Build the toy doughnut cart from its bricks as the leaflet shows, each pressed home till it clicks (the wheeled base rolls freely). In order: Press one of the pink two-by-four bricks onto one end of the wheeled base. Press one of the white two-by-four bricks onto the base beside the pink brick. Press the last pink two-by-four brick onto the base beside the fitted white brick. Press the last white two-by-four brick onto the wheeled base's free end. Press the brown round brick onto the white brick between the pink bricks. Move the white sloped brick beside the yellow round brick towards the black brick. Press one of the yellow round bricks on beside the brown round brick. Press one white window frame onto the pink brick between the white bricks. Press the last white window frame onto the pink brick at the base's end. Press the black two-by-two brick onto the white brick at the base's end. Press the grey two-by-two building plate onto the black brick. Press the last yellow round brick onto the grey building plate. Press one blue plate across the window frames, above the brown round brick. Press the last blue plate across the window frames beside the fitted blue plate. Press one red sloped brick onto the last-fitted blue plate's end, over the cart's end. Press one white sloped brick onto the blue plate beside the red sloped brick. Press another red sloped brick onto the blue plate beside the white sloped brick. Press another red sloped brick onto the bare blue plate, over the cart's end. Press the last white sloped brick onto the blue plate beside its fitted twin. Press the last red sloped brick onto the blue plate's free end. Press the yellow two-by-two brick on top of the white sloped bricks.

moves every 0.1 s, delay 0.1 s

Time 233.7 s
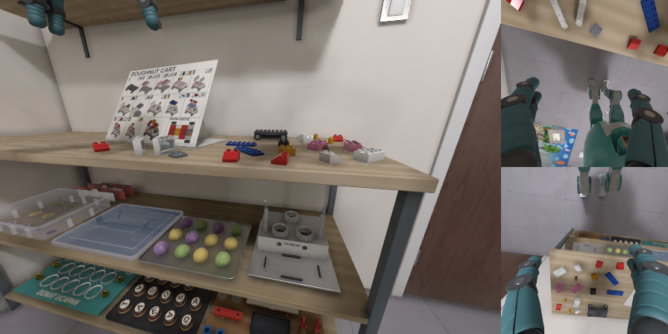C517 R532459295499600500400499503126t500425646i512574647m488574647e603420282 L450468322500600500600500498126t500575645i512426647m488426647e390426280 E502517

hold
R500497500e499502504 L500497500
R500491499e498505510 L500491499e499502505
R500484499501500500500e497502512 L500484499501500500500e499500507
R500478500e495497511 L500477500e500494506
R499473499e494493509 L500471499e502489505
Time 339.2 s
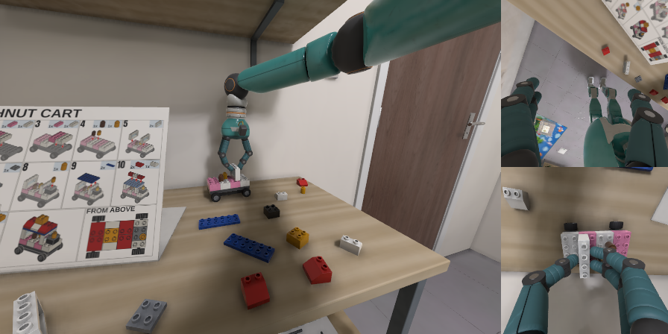C515 R489534386495600499408495461017t500482645i512517646m488516647e552466344 L401474250500600500569500572126t500575645i512426647m488426647e393444181 E454515

Ri500502500m500503500
Rt500499500i500502500
Rt500499500
R500495500m500501500
R500486500
R499484501t500504501i500495500m500494500
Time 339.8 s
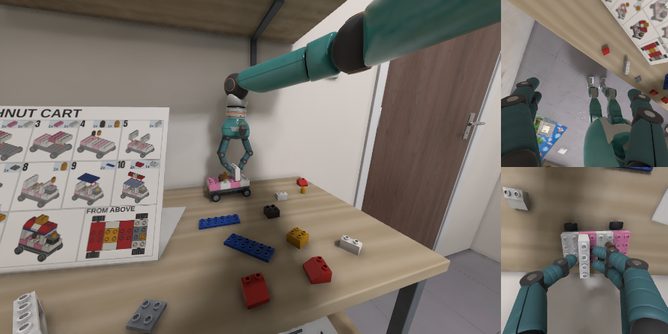C515 R489534386495600499408495461023t500480645i512520646m488519647e552466344 L401474250500600500569500572126t500575645i512426647m488426647e393444181 E454515

R500491501500501499500m500494500
R500498500t500504500m500494500
R500500500500501498500t500506500i500495500m500494500
Rt500506500i500495500m500494500
R500500500501500499500t500505500i500495500m500494500
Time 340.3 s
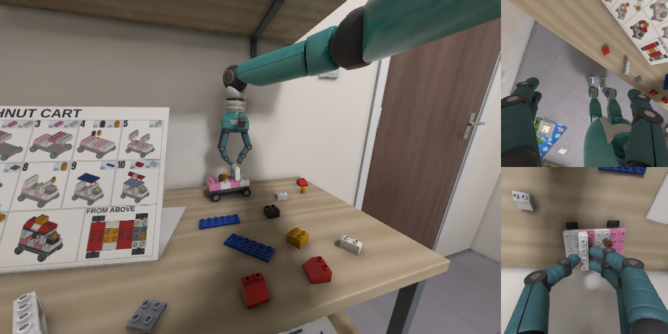C515 R489529386497600499407497462012t500485646i512515647m488513647e551464344 L401474250500600500569500572126t500575645i512426647m488426647e393444181 E454515

R500500500501501499500t500505500i500495500m500494500
R500500500501501498500t500506500i500495500m500494500
R499502500i500495500
R499505500t500501499i500499499m500498499
R500508500t500506497i500495498m500494497
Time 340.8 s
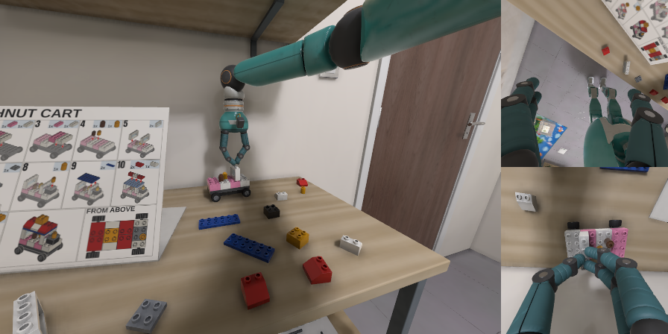C515 R489529387499600501407499463000t500493646i512507647m488505647e550464344 L401474250500600500569500572126t500575645i512426647m488426647e393444181 E454515

R501510500t500514493i500490495m500490495
R501510500t500520489i500485493m500484492e500501500
R500508500t500514493i500490496m500489495e499500500
R500508500t500507497i500495499m500492497
Rt500503499i500499500m500495499
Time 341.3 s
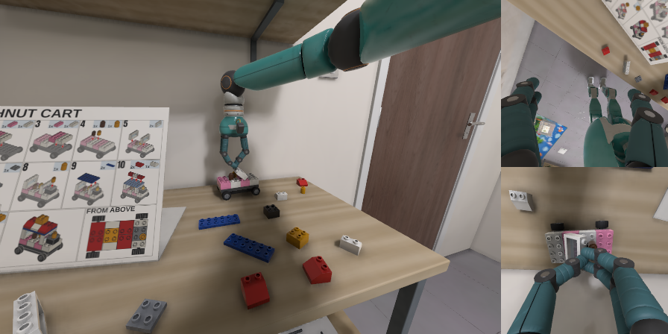C515 R488533387499600501407499463000t500497644i512503645m488503646e550465345 L401474250500600500569500572126t500575645i512426647m488426647e393444182 E454515

Rt500502499m500496499
hold
Ri500498499
hold
hold
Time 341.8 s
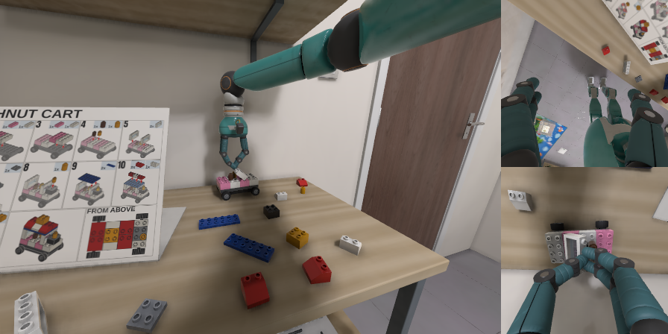C515 R488533387499600501407499463000t500497643i512504646m488504647e550465345 L401474250500600500569499572126t500575645i512426647m488426647e393445182 E454515

R502504501
R502499501
R501491500
R499483500500501500500i500499499
R498479500501505499500t500493502i500508502m500507501
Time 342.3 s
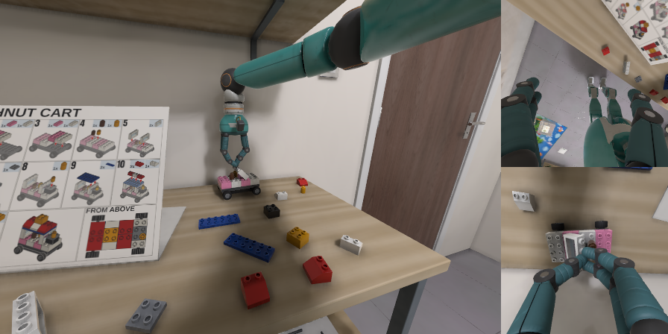C515 R489530386499600501407500463000t500496644i512504646m488503646e550464344 L401474250500600500569500572126t500575645i512426647m488426647e393444181 E454515

R497483499501510497500t500476503i500527503m500525502
R496491498502515495500t500465502i500533502m500538501
R496499499503518494500m500531500
R497502499505520493500t500478498i500521498m500522498
R497503499505520494500m500511498
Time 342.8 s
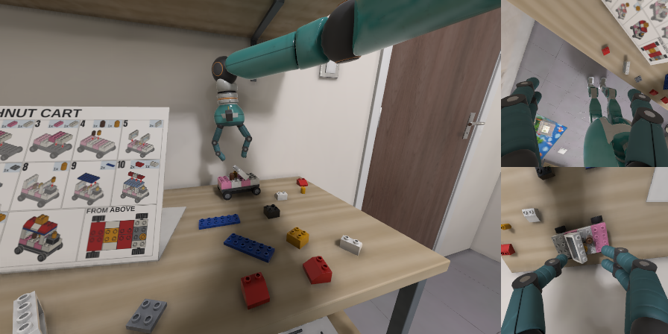C515 R487525386507600504401508488056t500463647i512535648m488537648e546461344 L401474250500600500569500572126t500575645i512426647m488426647e393444181 E454515

R498503499505520494500e486497498
R498503499506520494500
R498502499507520494500i500501500
R498503499507520495500
R498503499507520495500
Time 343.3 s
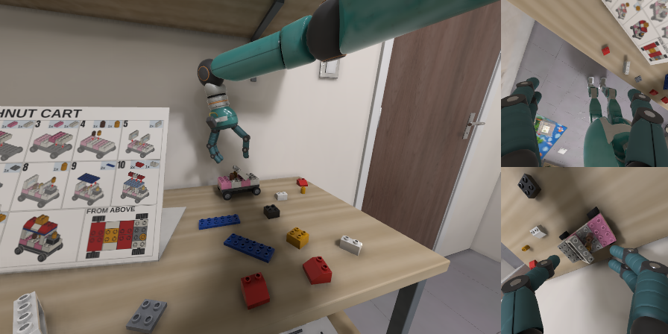C515 R486526386521597509405518527074t500454645i512545647m488545646e539461343 L401474250500600500569500572126t500575645i512426647m488426647e393444181 E454515

R498503499508519495500
R498503499509519495500
R498503500509519496500
R498504499509519496500
R499503499510518496500
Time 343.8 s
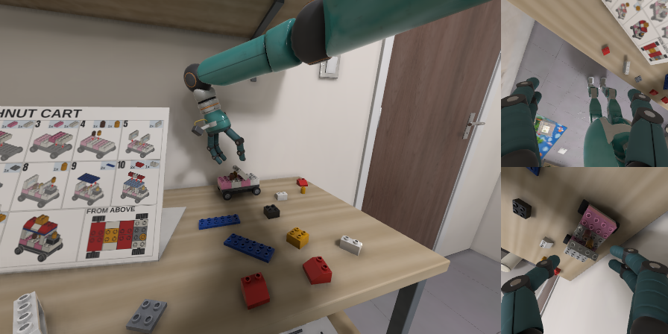C515 R486527386533593514424518562074t500454645i512545647m488545646e531463342 L401474250500600500569500572126t500575645i512426647m488426647e393444181 E454515

R499504499511518496500
R499504500511518496500t500504500i500496500m500496500e484502496
R499504500511518496500t500505500i500495500m500495500
R498503500512518497500t500505500i500495500m500495500
R498504499512517497500t500505500i500495500m500495500
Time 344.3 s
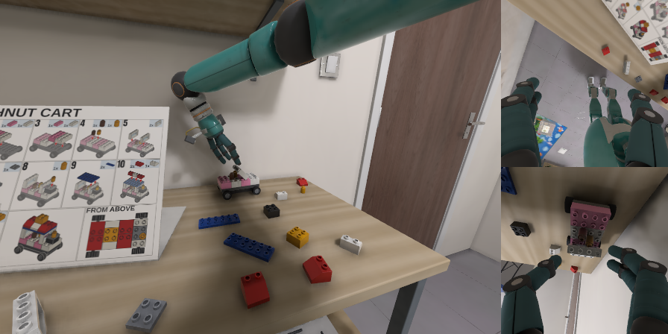C515 R485529385546587519451507587067t500458645i512542647m488541646e523464340 L401474250500600500569500572126t500575645i512426647m488426647e393444181 E454515

R499506499512516497500t500505500i500495500m500495500
R500504500508510498500t500505500i500495500m500495500
R500501500t500505500i500495500m500495500
Rt500505500i500495500m500495500
Rt500505500i500495500m500495500
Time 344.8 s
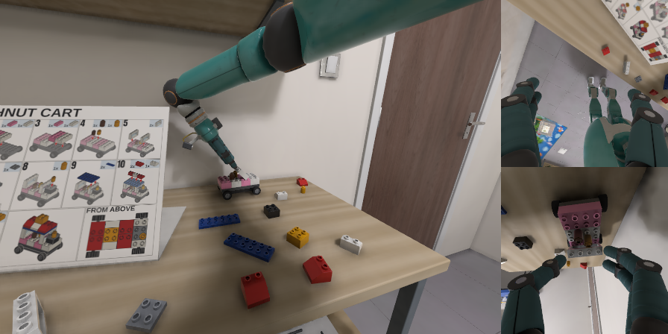C515 R485530385553582521468496595053t500465645i512535647m488535646e518467338 L401474250500600500569500572126t500575645i512426647m488426647e393444181 E454515

Rt500505500i500495500m500495500
Rt500505500i500495500m500495500
Rt500505500i500495500m500495500
Rt500505500i500495500m500495500
Rt500505500i500495500m500495500
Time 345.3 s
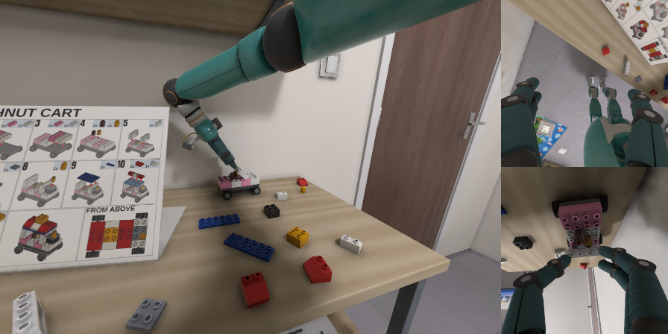C515 R485530385552582521468496595039t500472645i512528647m488528647e518467338 L401474250500600500569500572126t500575645i512426647m488426647e393444181 E454515

Rt500505500i500495500m500495500
Rt500505500i500495500m500495500
Rt500505500i500495500m500495500
Rt500505500i500495500m500495500
Rt500505500i500495500m500495500
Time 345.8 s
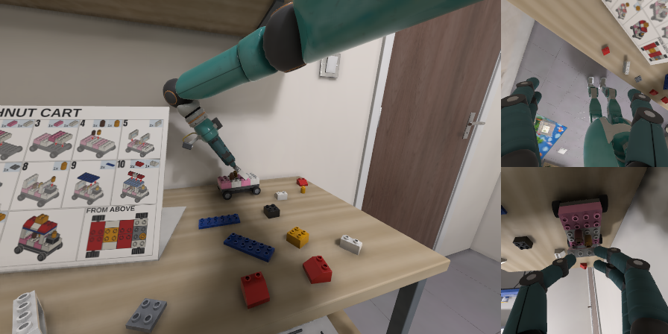C515 R485530385552582521468496595024t500479645i512521647m488520647e518467338 L401474250500600500569500572126t500575645i512426647m488426647e393444181 E454515

Rt500505500i500495500m500495500
Rt500505500i500495500m500495500
Rt500505500i500495500m500495500
Rt500505500i500495500m500495500
Rt500505500i500495500m500495500
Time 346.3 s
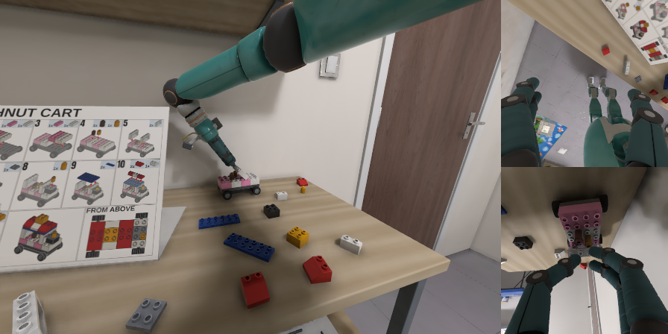C515 R485530385552582521468496595010t500487645i512514647m488513647e518467338 L401474250500600500569500572126t500575645i512426647m488426647e393444181 E454515

Rt500505500i500495500m500495500
Rt500497500i500502500m500502500
R503500501497497504500t500486500i500511500m500512500
R506500502494494507500t500479500i500519500m500519500
R506500502495495506500t500476500i500521500m500524500
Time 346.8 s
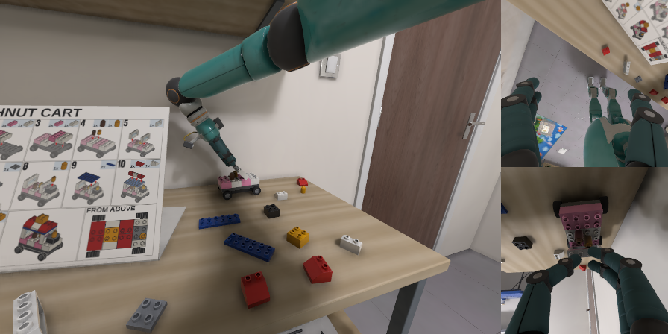C515 R486530385549585520465497594016t500483646i512516647m488516647e520466338 L401474250500600500569499572126t500575645i512426647m488426647e393444181 E454515

R502501501t500474500i500524500m500527500
Ri500520500
hold
R502504501
R505510502
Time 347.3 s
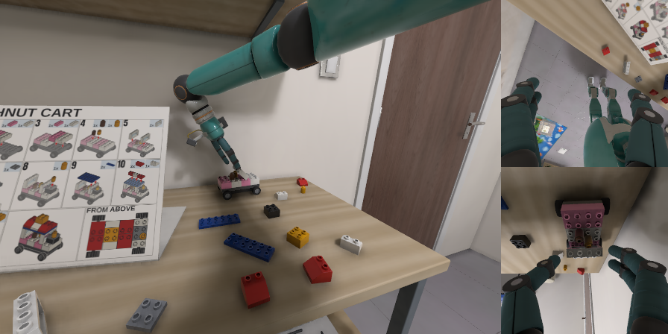C515 R487531386545587519462499593073t500454646i512544647m488545647e525465340 L401474250500600500569500572126t500575645i512426647m488426647e393444181 E454515

R507512503t500499500
R506510502
R504508502
R503506501
R502504501
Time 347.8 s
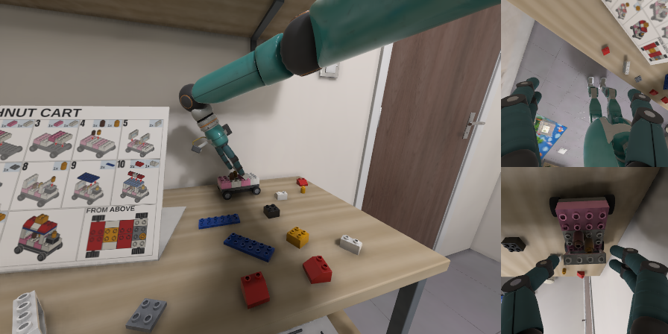C515 R489536387545587519462499593075t500453646i512545647m488545647e526468341 L401474250500600500569500572126t500575645i512426647m488426647e393444181 E454515

hold
R500500500
Rt500502500i500498500m500498500
Rt500505500i500496500m500495500
hold
Rt500504500i500496500m500495500
Rt500504500i500495500m500495500
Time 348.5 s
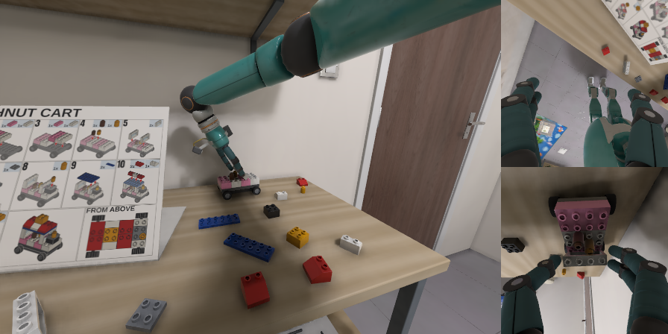C515 R490537387545587519462499593069t500457646i512543647m488542647e527468341 L401474250500600500569500572126t500575645i512426647m488426647e393444181 E454515

Rt500505500m500495500
Rt500505500i500495500m500495500
Rt500500499i500495500m500499500
Rt500499500i500495500
Rt500502500i500499500m500499500
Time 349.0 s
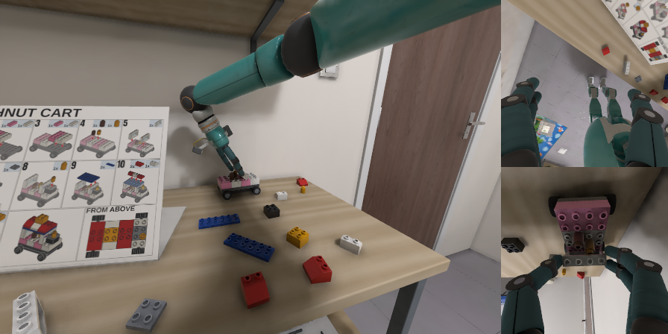C515 R490537387545587519462499593061t500460645i512536647m488538647e527468341 L401474250500600500569500572126t500575645i512426647m488426647e393444181 E454515

Rt500510499i500496499m500494499
Rt500515498i500491498m500490499
Rt500517497i500488498m500487498
Rt500515497i500491498m500486498
Rt500517497i500494499m500481497
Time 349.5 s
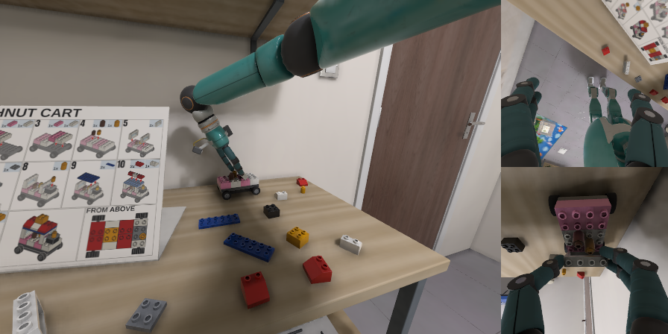C515 R490537387545587519462499593052t500464645i512528646m488539647e527468341 L401474250500600500569500572126t500575645i512426647m488426647e393444181 E454515

Ri500497500m500480497
Ri500498500
hold
hold
R500487500
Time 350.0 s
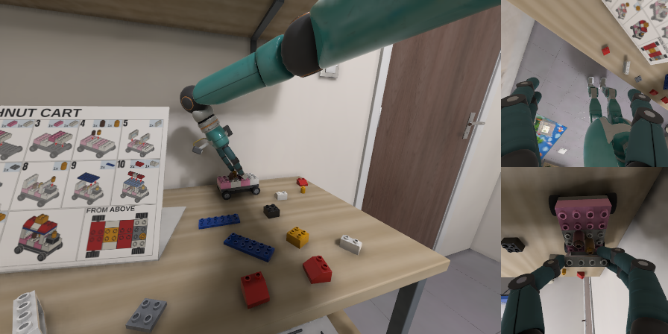C515 R490537387545587519462499593051t500465645i512526646m488539647e527468341 L401474250500600500569500572126t500575645i512426647m488426647e393444181 E454515

R501475501500500502500e507483501
R507477503495499512500i500499500m500478496
R513487504490499522500
R516497504487498528500
R514503504487498530500
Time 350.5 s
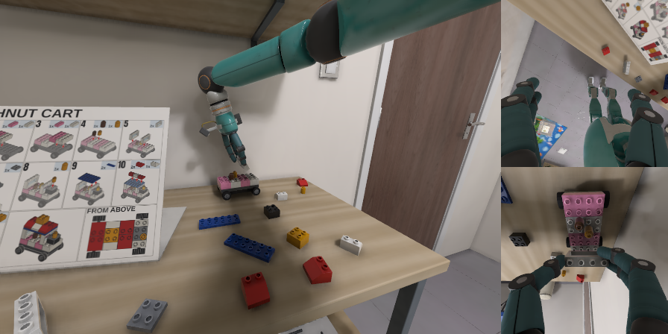C515 R493528388524596511461499592051t500465645i512526646m488540647e539462343 L401474250500600500569499572126t500575645i512426647m488426647e393444181 E454515

R511508503488498531500
R507510503489498528500
R504507502493499517500
hold
hold
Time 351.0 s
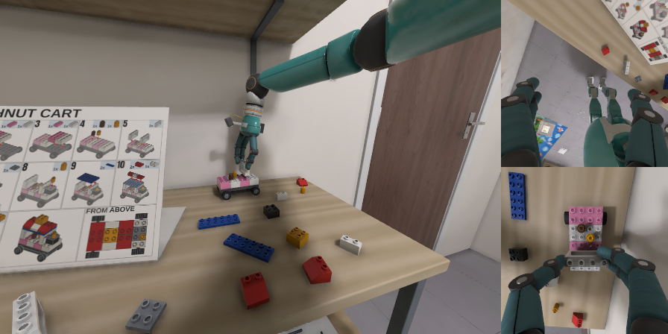C515 R496532389480598494459497591051t500465645i512526646m488540647e562465344 L401474250500600500569500572126t500575645i512426647m488426647e393444181 E454515

R500500500500500500500
hold
R501502500501500499500
R501505499501500498500
R500506499501501498500e498497500
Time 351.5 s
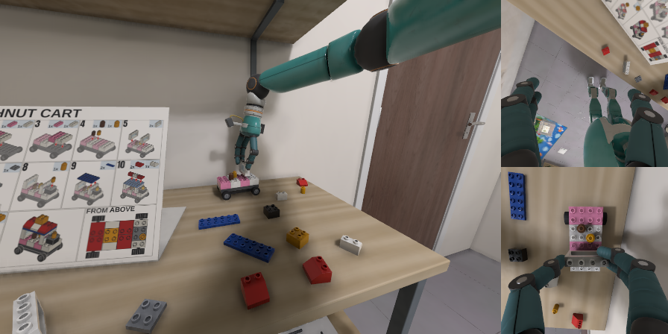C515 R496532389481598495458497591051t500465645i512526646m488540647e563465344 L401474250500600500569500572126t500575645i512426647m488426647e393444181 E454515

R500505499
R500503500
R501503500
R500502500
hold
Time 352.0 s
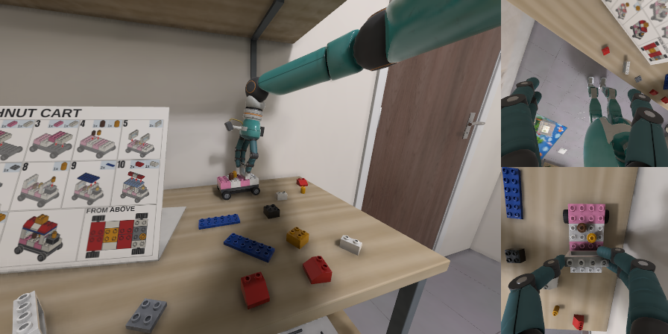C515 R496535389482598495459497591051t500465645i512526646m488540647e562465344 L401474250500600500569500572126t500575645i512426647m488426647e393444181 E454515

hold
Rt500508499i500499500m500489499
Rt500499500i500500501m500499500
Rt500499500i500502500m500501500
Rt500498500i500503500m500503500
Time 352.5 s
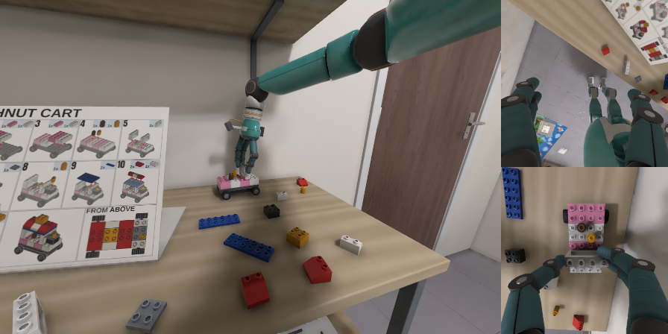C515 R496535389482598495459497591053t500464646i512526646m488541647e562465344 L401474250500600500569500572126t500575645i512426647m488426647e393444181 E454515

Rt500497500i500505500m500504500
Rt500492500i500513500m500508500
Rt500491500i500516501m500508500
Rm500503500
Ri500508500m500498500
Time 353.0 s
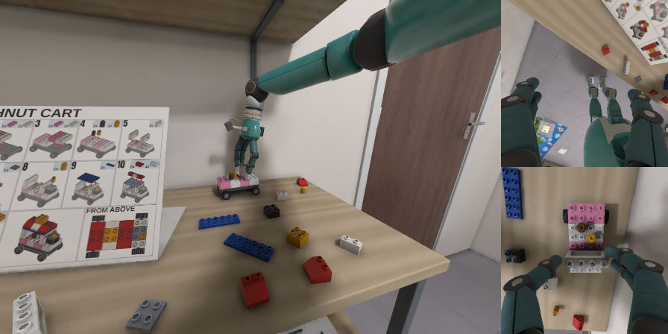C515 R496535389482598495459497591072t500456646i512540647m488549647e562465344 L401474250500600500569500572126t500575645i512426647m488426647e393444181 E454515

hold
R500494500
R500484500
R500480500501494500500t500508500i500491500m500493499
R500484500502484500500t500512500i500488500m500489499
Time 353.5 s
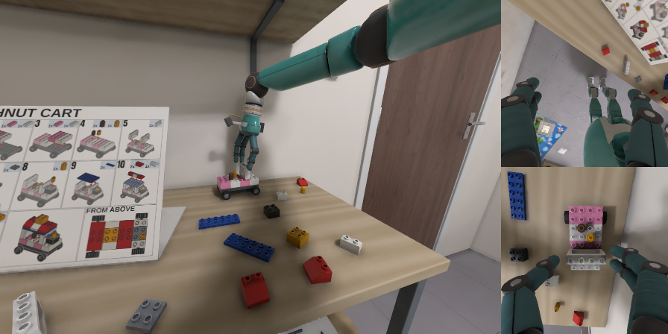C515 R496530389482598495458497591075t500454646i512545646m488546647e562464344 L401474250500600500569500572126t500575645i512426647m488426647e393444181 E454515

R500489501503476500500t500512500i500488500m500488500
R500494501503472499500t500512500i500488500m500488500
R500496500503471499500t500512500i500488500m500488500
R499496500503471499500t500510500i500489500m500488500
R499497501504471499500t500506500i500495500m500495500
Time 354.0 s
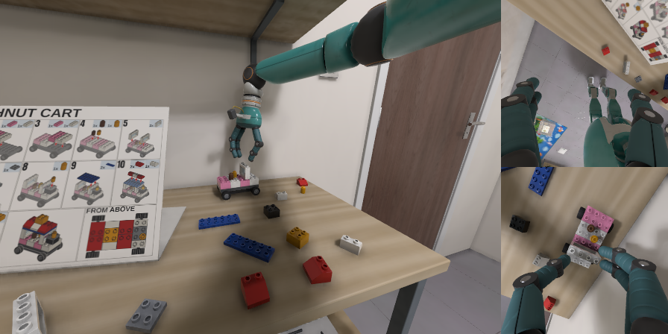C515 R496526389486599493421493561039t500472646i512527647m488529647e561463344 L401474250500600500569500572126t500575645i512426647m488426647e393444181 E454515

R499498502504471499500t500503500i500497500m500495500e492497501
R499500502504472498500t500503499i500498499m500498499
R499502501504472498500t500506498i500495499m500496499
R499504501503471497500t500501500i500499500m500499500
R500504501504471497500t500498501m500499501
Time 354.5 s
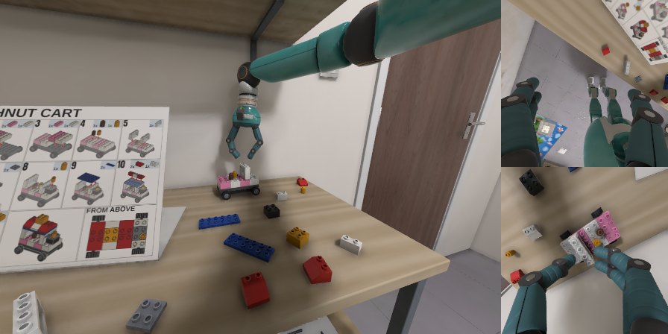C515 R496526390493600495401493511025t500480644i512521646m488522646e557463344 L401474250500600500569500572126t500575645i512426647m488426647e393444181 E454515

R499505500504471497500t500497501
R499506499504471496500
R499505499503478497500
R500502500502490499500
hold
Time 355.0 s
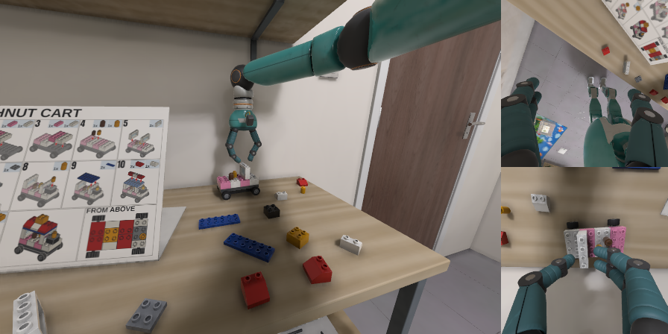C515 R496528390500600500406500465028t500477646i512521646m488522647e554464344 L401474250500600500569500572126t500575645i512426647m488426647e393444181 E454515

R501499500500500500500
hold
R500500500
R501503500500500501500
R503508500499500504500
R503510499499500504500
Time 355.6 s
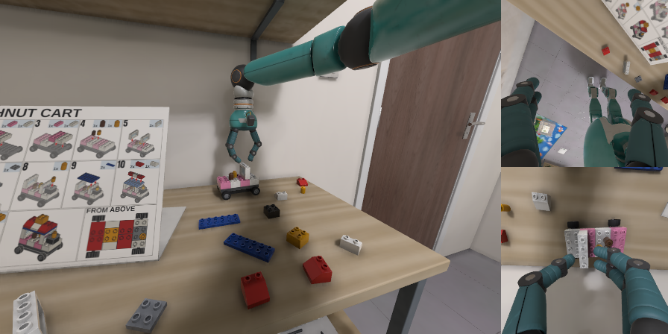C515 R496528390499600500407499464028t500477646i512521646m488522647e555464344 L401474250500600500569500572126t500575645i512426647m488426647e393444181 E454515

R501510499
R500508500
R500507500
R500505500
hold
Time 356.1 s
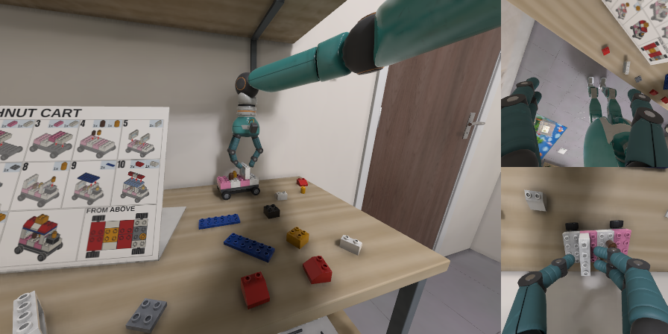C515 R497533390496600499407496464028t500477646i512521646m488522647e557466344 L401474250500600500569500572126t500575645i512426647m488426647e393444181 E454515

hold
Rt500504500i500496500m500495500
Rt500505500m500494500
Rt500505500i500496500m500494500
Rt500505500i500495500m500494500
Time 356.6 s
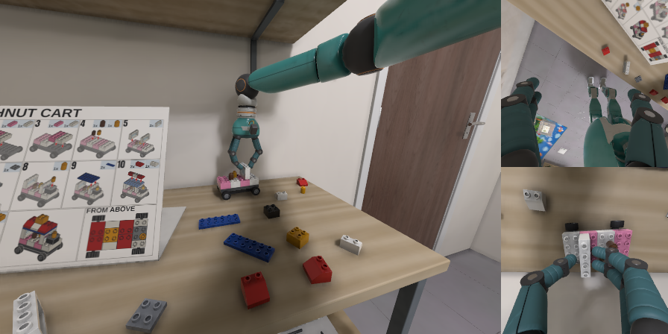C515 R497534390496600499407496464020t500481645i512518646m488518647e557467344 L401474250500600500569500572126t500575645i512426647m488426647e393444181 E454515

Rt500505500m500494500
Rt500505500i500495500m500494500
Rt500500499i500495500m500499499
Rt500502499i500499500m500497499
Rt500510496i500495498m500491497
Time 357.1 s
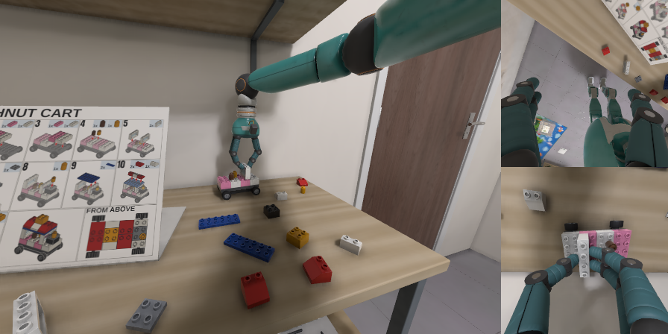C515 R497534390496600499407496464013t500483646i512514647m488514647e557467344 L401474250500600500569500572126t500575645i512426647m488426647e393444181 E454515

Rt500519492i500489495m500486494
Rt500524489i500484493m500481492
Ri500484493
hold
Rt500521489m500481491
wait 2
R499503500
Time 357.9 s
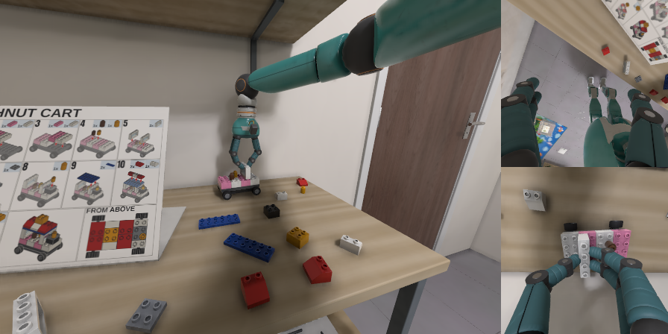C515 R497534390496600499407496464010t500486645i512513646m488513647e557467344 L401474250500600500569500572126t500575645i512426647m488426647e393444181 E454515

R499506500
R500509500e499500500
R501511500
hold
hold
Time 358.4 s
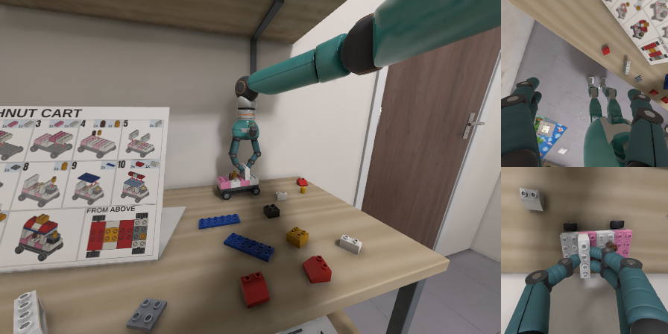C515 R496535390495600500407495464009t500487645i512513646m488513647e557467345 L401474250500600500569500572126t500575645i512426647m488426647e393444182 E454515

hold
R502505501
R501502501t500515493i500487495m500485494
R501502500t500505498i500496498m500495498
Rt500499500i500501500m500501500
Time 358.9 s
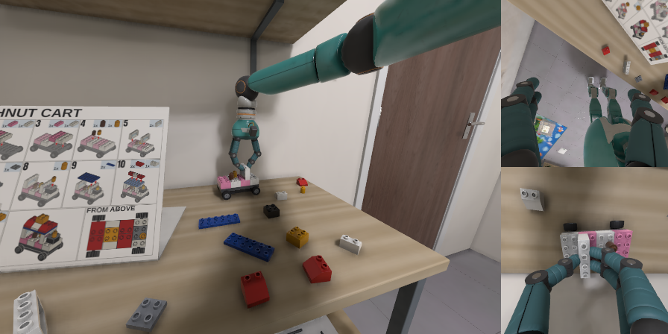C515 R496535390496600499407496464010t500486645i512513646m488513647e557466345 L401474250500600500569500572126t500575645i512426647m488426647e393444182 E454515

Rt500498500i500502500m500502500
Rt500497500i500503500m500503500
Rt500497500i500504500m500504500
Rt500494500i500506500m500507500
hold
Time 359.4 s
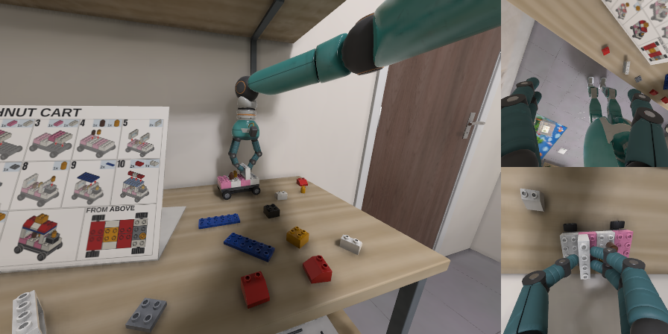C515 R497535389496600499407496464017t500482645i512517646m488516647e557466344 L401474250500600500569500572126t500575645i512426647m488426647e393444181 E454515

hold
hold
R500498500
R500487500
R499477496i500501500
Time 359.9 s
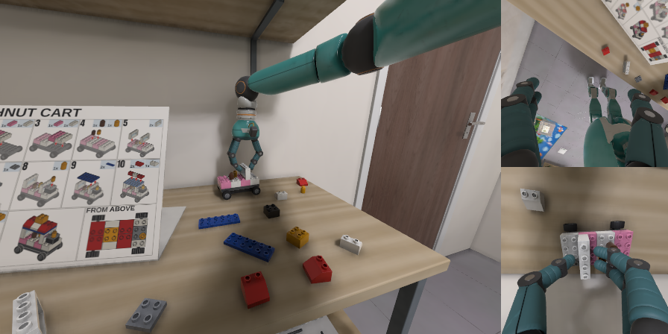C515 R497535389496600499407496464027t500478645i512521646m488522647e557466344 L401474250500600500569500572126t500575645i512426647m488426647e393444181 E454515

R495479477500499500500
R491488457500497500500
R489498446500495500500
R488504443500493500500e509494498
R488507440499492500500e503496499
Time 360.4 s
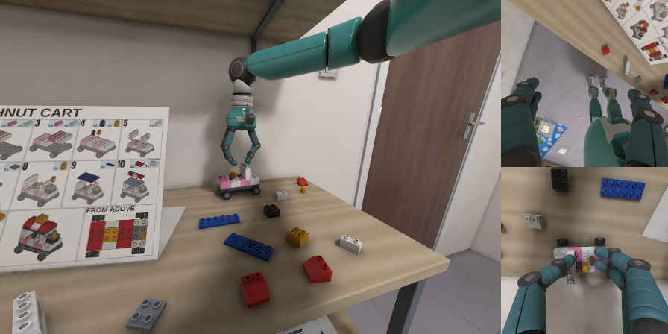C515 R493527374496600500408496460028t500477645i512522646m488522647e563462343 L401474250500600500569500572126t500575645i512426647m488426647e393444181 E454515

R488507441499492499500e499498500
R487507441500491499500e493500501
R485507441500490500500
R482506442500490500500
R480507442499490499500
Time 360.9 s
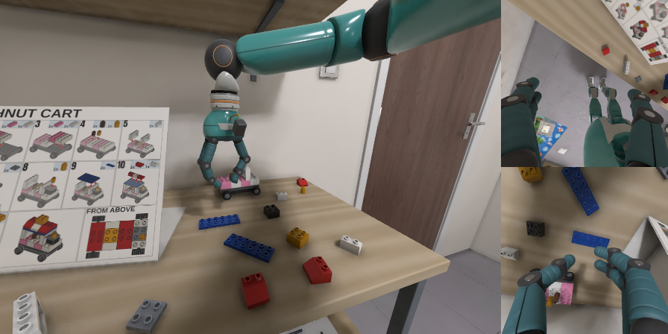C515 R486531341497600500416497445028t500477645i512522646m488522647e561461343 L401474250500600500569500572126t500575645i512426647m488426647e393444181 E454515

R475504445500490499500
R471504447500490499500e453507500
R465503450500490499500e448506497
R461501453500491499500e443507491
R457500458500492500500e443506486
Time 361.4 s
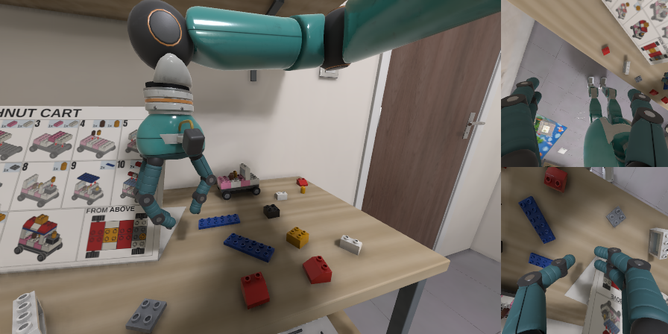C515 R472534311499600500428499431028t500477645i512522646m488522647e538465343 L401474250500600500569500572126t500575645i512426647m488426647e393444181 E454515

R454500462499492500500e443505481
R453500465499493499500
R455499468500494500500
R466505475500496501500
R479509484500498501500
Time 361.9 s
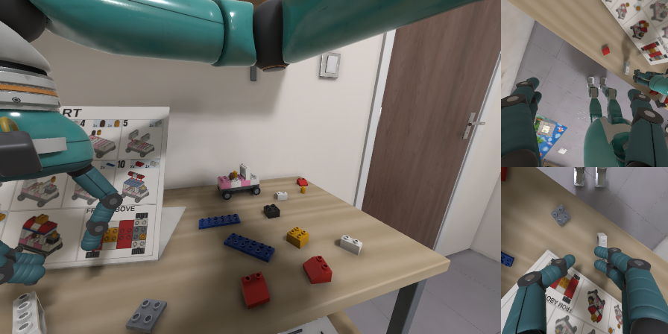C515 R447534291501600500438500421028t500477645i512522646m488522647e508468332 L401474250500600500569500572126t500575645i512426647m488426647e393444181 E454515

R490507493
R497503498
R500501500500500500500
hold
R500501500
